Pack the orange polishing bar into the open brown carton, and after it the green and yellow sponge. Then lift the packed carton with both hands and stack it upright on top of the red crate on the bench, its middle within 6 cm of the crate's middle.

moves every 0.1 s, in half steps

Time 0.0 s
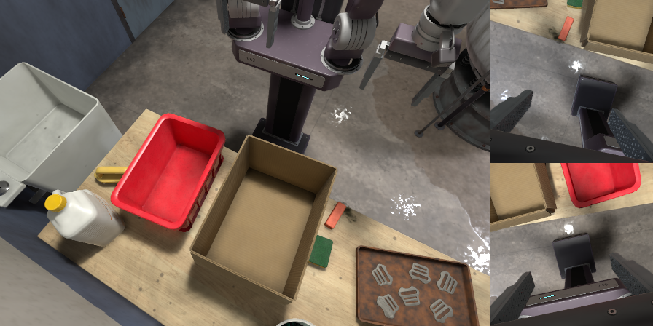C566 R498613387500600500409500542110e496573444 L582624351500600500409500542110e580571413

R499500502 L499498502
L501506498
L500516494497502501493
R499498502 L500534485494504505500
L503552476492504506490
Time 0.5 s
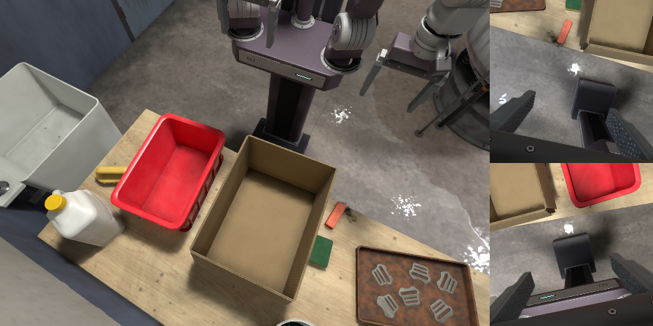C566 R498613387500600500409500542110e496573444 L582629349498600498410499544093e580571413

L505570466487506508500
L505584458484508510491
L504592453484508510500
L504596453486508512491
L502596453486508512500
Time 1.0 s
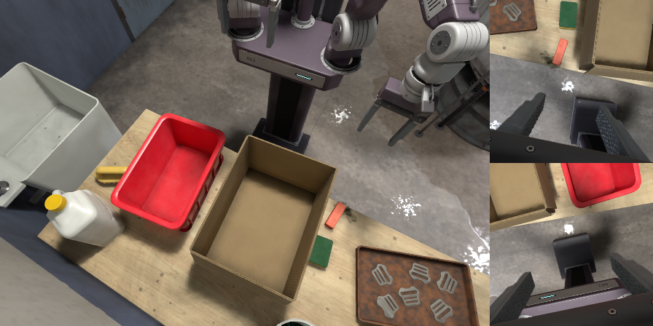C566 R498613387500600500409500542110e496573444 L583653337487598487414495550075e582572408

L502596453484508512491
L502596454484508510500
L499596456484508510494
L497594455486508512500
L496594455486506512500
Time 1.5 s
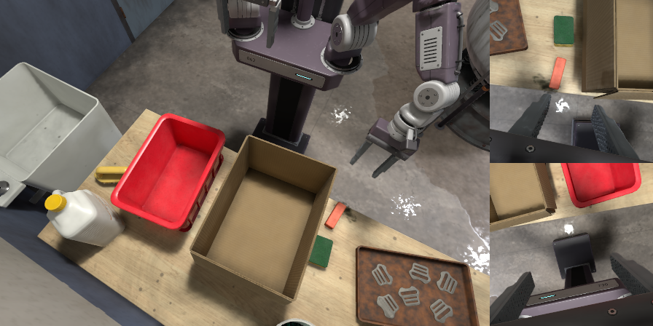C566 R498613387500600500409500542110e496573444 L583679324475594477418493557060e587578393

L496596455486506510500
L493596456486506510500
L491596455488506511500
L490596457489506509500
L487596460489504509500
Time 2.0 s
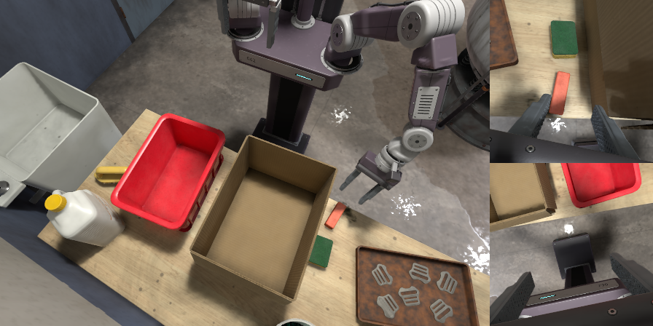C566 R498613387500600500409500542110e496573444 L581706313465589470422490562060e594594374

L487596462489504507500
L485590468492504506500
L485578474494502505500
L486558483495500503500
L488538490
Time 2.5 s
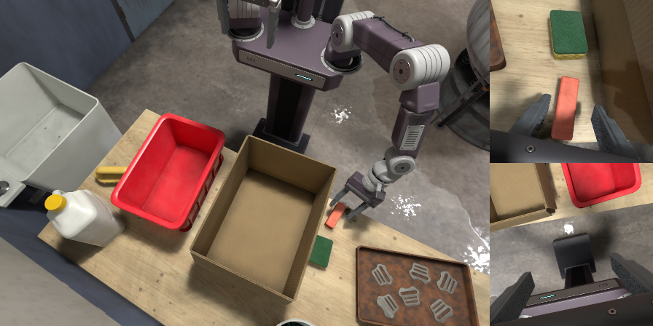C566 R498613386500600500409500542110e496573444 L578727306461586467424490564060e596613362

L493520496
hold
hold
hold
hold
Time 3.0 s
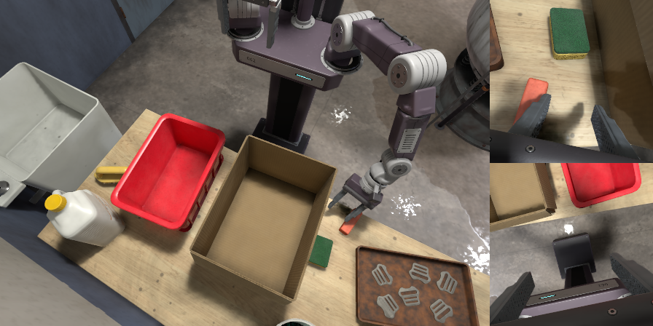C566 R498613387500600500409500542110e496573444 L578728305461586467424490564060e596616361

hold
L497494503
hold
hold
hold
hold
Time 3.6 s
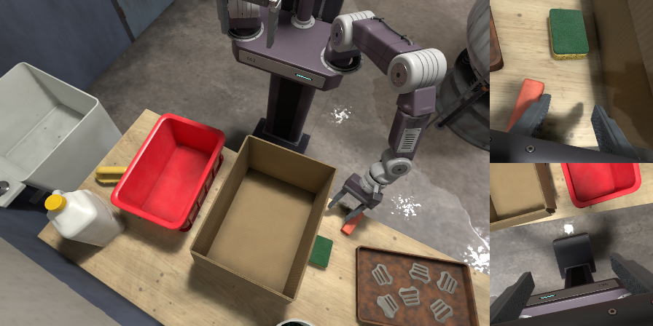C566 R498613387500600500409500542110e496573444 L577728305461586467424490564060e596616361

L504498501501500498500
L509496499504500495500
L516496497507502490500
L521494494509504486500
L530496491512504481500
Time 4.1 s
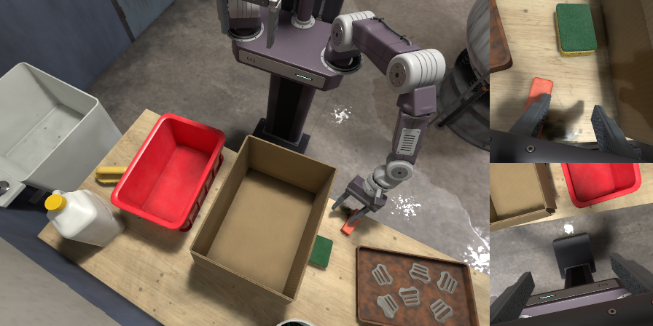C566 R498613387500600500409500542110e496573444 L581728304466590471424492565060e595615361

L538498485514502475500
L543506482515502473500
L541516482514502475500
L530532486510500482500
L515542492506500489500
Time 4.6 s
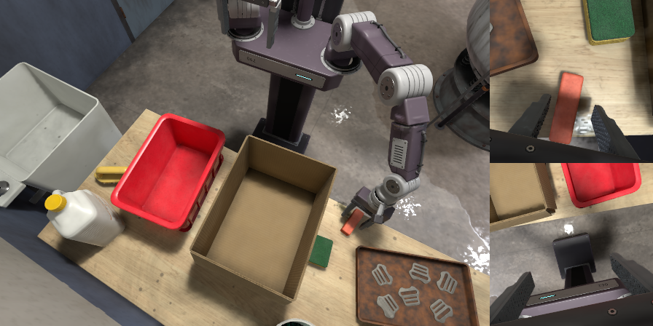C566 R498613386500600500409500542110e496573444 L591733299485598484425499566060e592623358

L505536497
L500522500
L499510502
hold
hold
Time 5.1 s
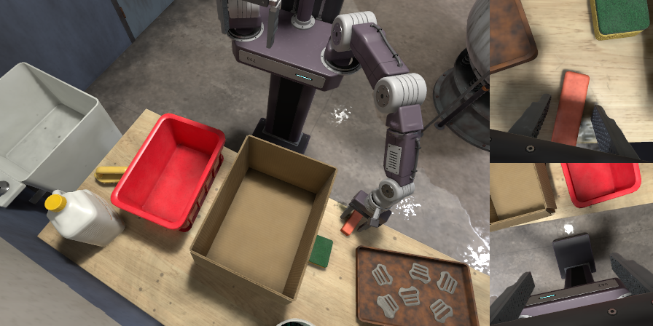C566 R498613387500600500409500542110e496573444 L591738298486598485425500566060e592629357

hold
L497496501500500500460
L497496501500500500460
L499498502500500500460
L499498504500500500468
hold
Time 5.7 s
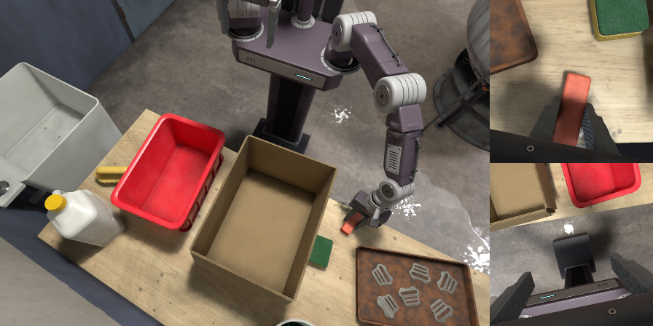C566 R498613387500600500409500542110e496573444 L591737298486598484425500566032e592629357

L499490504
L501478504
L503458505
L502444507
L503436509
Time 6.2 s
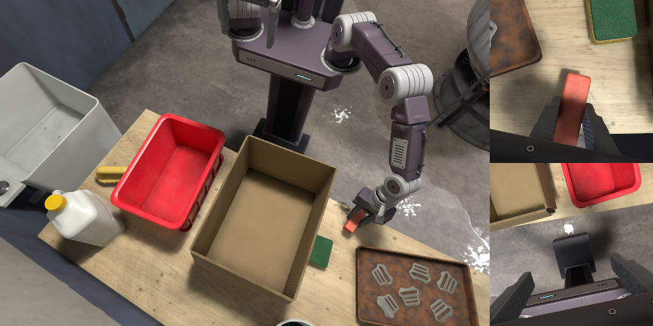C566 R498613387500600500409500542110e496573444 L592729299486598484425500566032e592623358

L503438509
L502452507
L501470504
L501484503
hold
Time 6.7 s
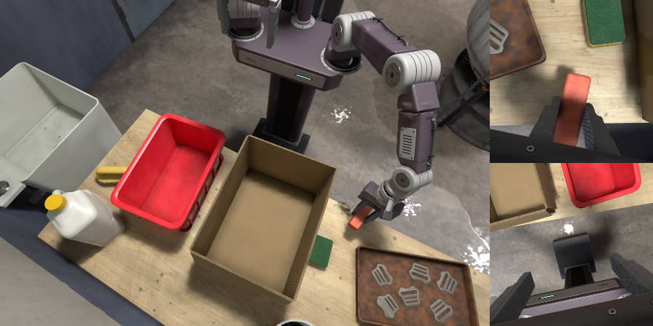C566 R498613386500600500409500542110e496573444 L593720300486598485425500566032e592615361

hold
hold
hold
L497484503
L495470503
L491448501
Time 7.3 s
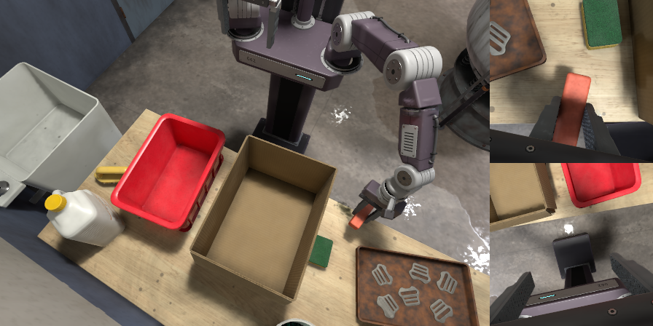C566 R498613387500600500409500542110e496573444 L592716300486598485425500566032e592613362

L485428501500502500500
L476408503500504500500
L469396505500504500500
L463394505500504500500
L457394503500504500500
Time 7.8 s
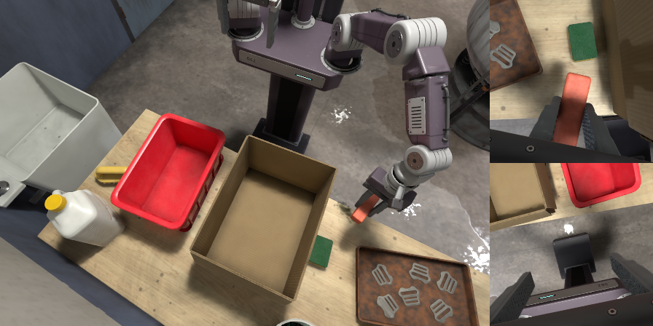C566 R498613387500600500409500542110e496573444 L585691300486598485427500568032e587600368

L453398504499506502500
L448400505499506502500
L439404506499508502500
L432410510499508502500
L420424513500510500500
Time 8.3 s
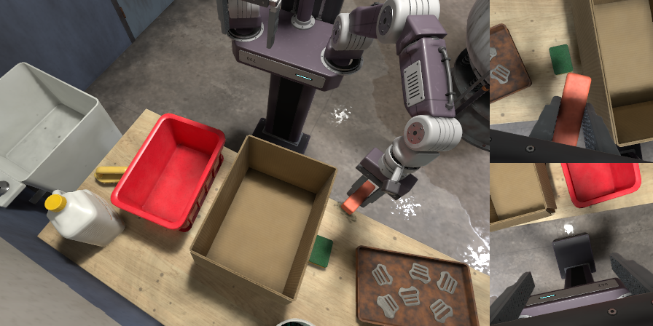C566 R498613387500600500409500542110e496573444 L569667301485598485431500573032e581592374

L411438516500510500500
L400460519499512502500
L393484521499512502500
L395512521500514500500
L399532521502514501500
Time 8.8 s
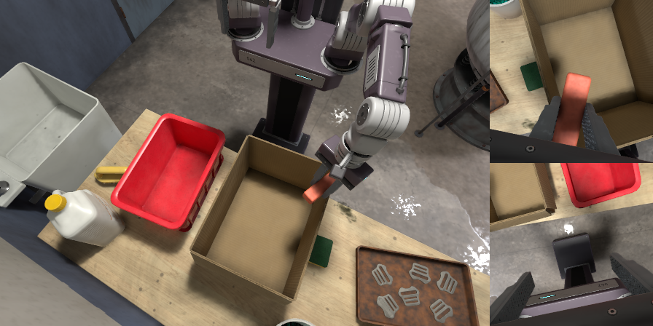C566 R498613387500600500409500542110e496573444 L543662305484598487440501580032e569591376

L408554519501512503500
L417568516499512502500
L429580513499512502500
L438586512499512502500
L443590509499510502500
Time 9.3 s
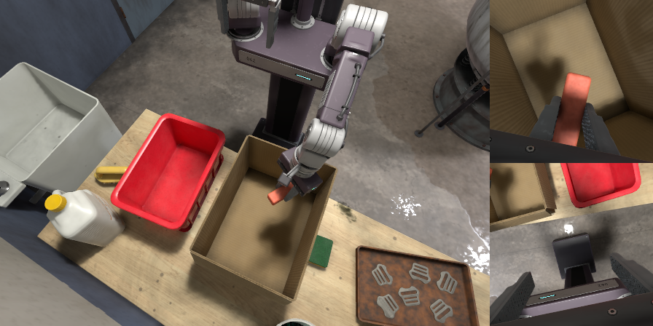C566 R498613387500600500409500542110e496573444 L522683308482598490449500586032e559598373

L448594511500508500500
L453598510498508499500
L458600508497508501500
L460600506499508502500
L465602506499508502500
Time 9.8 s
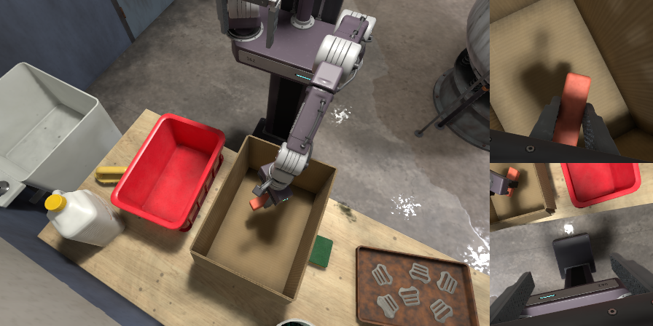C566 R498613387500600500409500542110e496573444 L510709310481598491456499590032e550612368

L470604507497506501500
L477600505497506501500
L484586503
L491570503
L497550501
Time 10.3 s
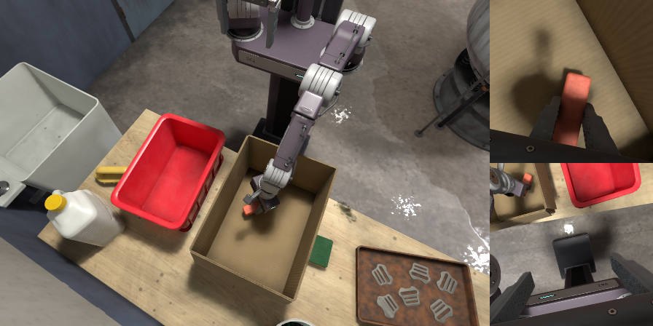C566 R498613387500600500409500542110e496573444 L505733311480598491459500591032e545631365

L499532502498500499518
L502514501
hold
hold
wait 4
L501500503
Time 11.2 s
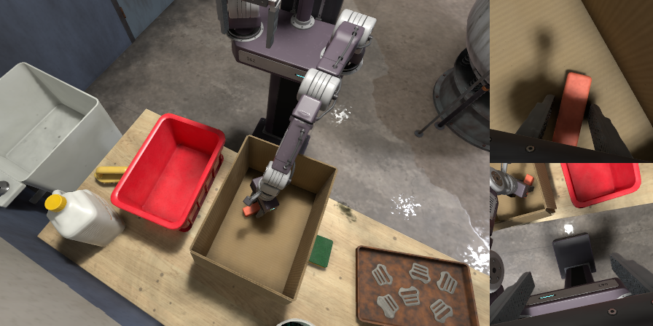C566 R498613387500600500409500542110e496573444 L505736311481598491459501591050e545634364

hold
hold
hold
L501486503
L502470501
L506446500499500502500
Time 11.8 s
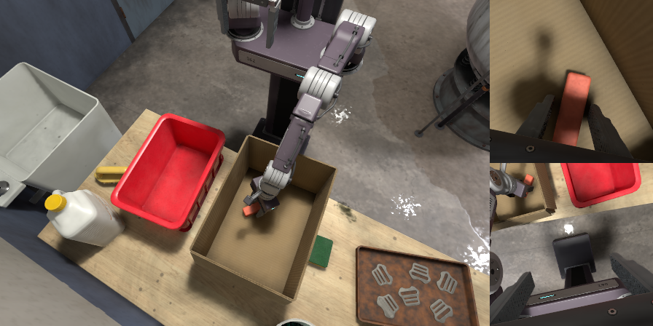C566 R498613387500600500409500542110e496573444 L505733311481598491459501591050e545632364

L513428500
L520410496501498504500
L526400491500496506500
L533394489498494506500
L538396487498494508500
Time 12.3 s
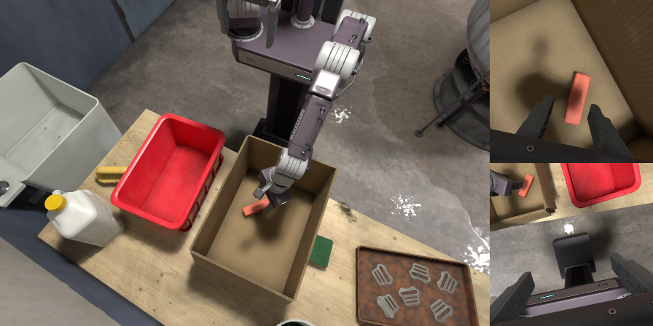C566 R498613387500600500409500542110e496573444 L510713309477597489457500590050e551613367

L543398484499494508500
L547402483499494508500
L552404481498494508500
L555408480497492510500
L562414476496490511500
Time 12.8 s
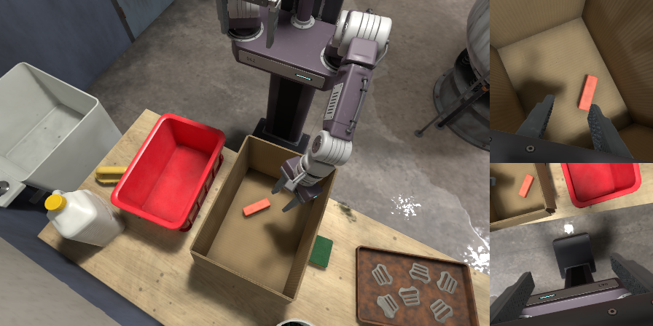C566 R498613387500600500409500542110e496573444 L524684303469594485451498587050e562599371

L570422472496490511500
L579436468496490511500
L587450465496488513505
L593470458496488513500
L595490457496488513515
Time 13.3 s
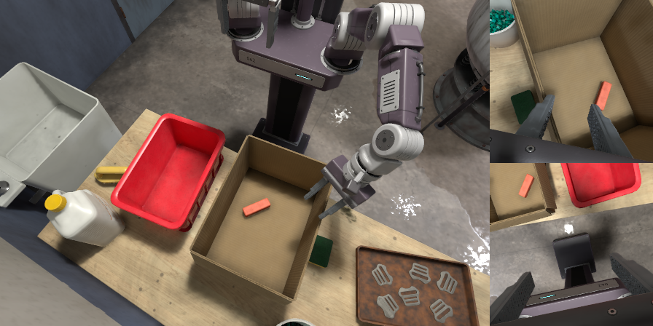C566 R498613387500600500409500542110e496573444 L545669294460589478443495582052e576596371

L595512457496486513500
L594526456496486511510
L589540459494486511500
L582550461494486511510
L575562461494486511500
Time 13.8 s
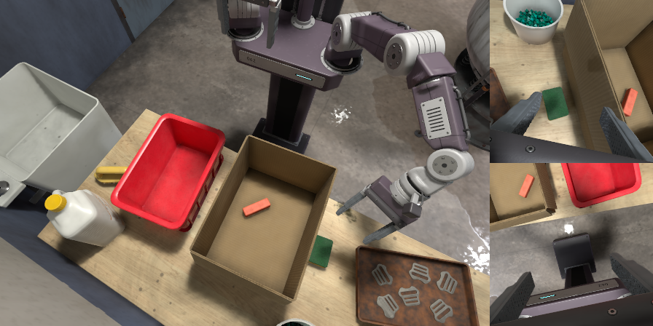C566 R498613387500600500409500542110e496573444 L570677282453583470434490575085e591607364

L566572462493486510508
L546584468493484510500
L522592476492482512500
L487592488492482512500
L454588500493482510500
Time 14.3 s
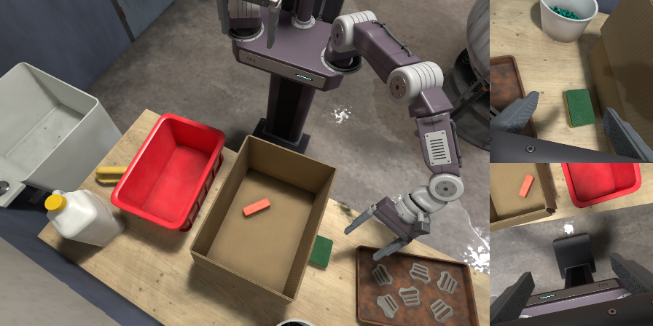C566 R499613387500600500409500542110e495573444 L579700274449575459426486566093e598624359

L432584508496484507500
L427580511496488505500
L435572507497492503500
L449564501499494504500
L467548498
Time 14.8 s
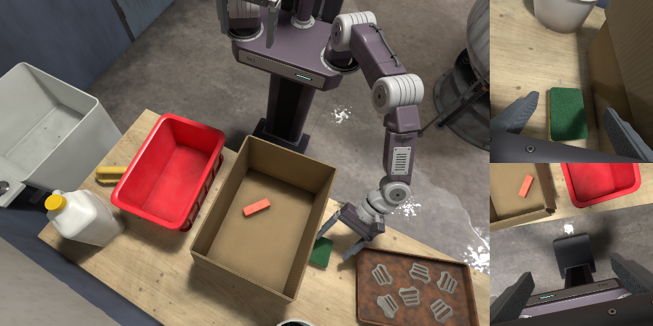C566 R498613387500600500409500542110e496573444 L563721274449571451420483558093e590631356

L482530498
L489512501
L495502503
hold
hold
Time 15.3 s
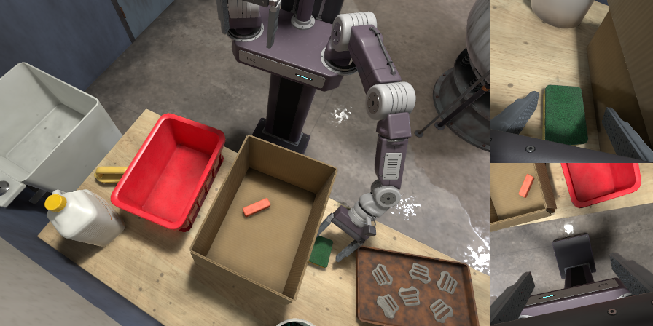C566 R498613387500600500409500542110e496573444 L561725274449571451420483558093e589635356

hold
hold
hold
L497496503
hold
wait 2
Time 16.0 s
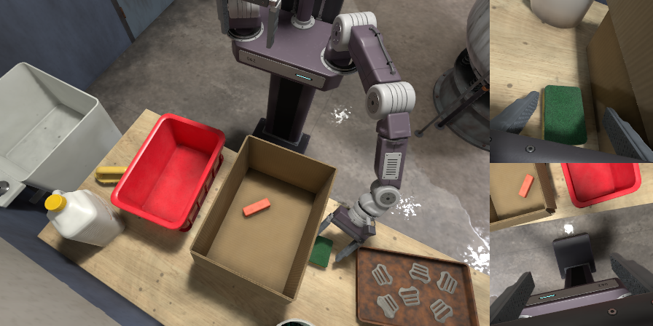C566 R498613387500600500409500542110e496573444 L561725274449571451420483558093e589635356

L497506501
L494516498
L491530495
L489538494499498497500
L491534495
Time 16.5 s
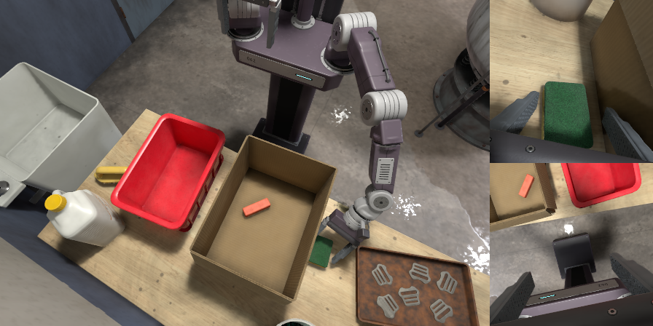C566 R498613387500600500409500542110e496573444 L559732272450571451420484558093e588642355

L494522498
L497510501
hold
hold
L499496502500500500460
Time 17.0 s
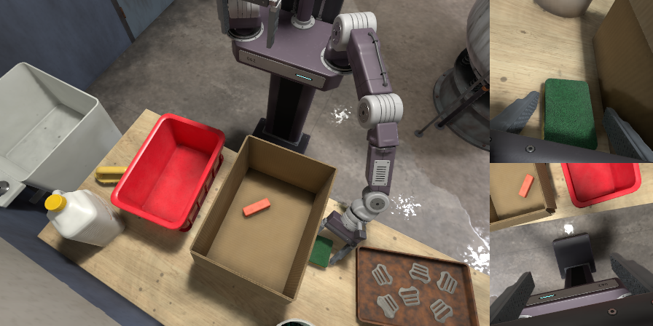C566 R498613387500600500409500542110e496573444 L558735272450571451420484557093e587646355

L499496502500500500460
L499498502500500500460
L499498504500500500483
hold
hold
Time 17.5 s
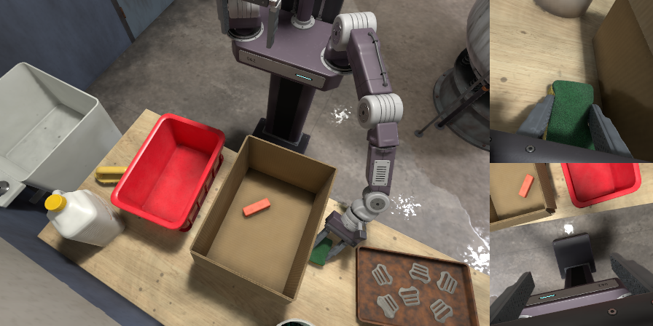C566 R498613387500600500409500542110e496573444 L558734272450571451420484557050e587646355

hold
L499498502500500500497
hold
L501492504
L501490504
